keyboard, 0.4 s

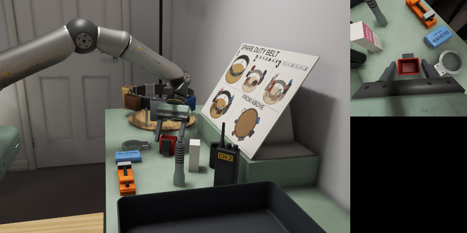R -14 384 905, -16 82 -55, -96 0 28, 67. Camera 434, 1 32 95, 100 -2 0

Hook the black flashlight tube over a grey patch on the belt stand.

> d7 r50 q12
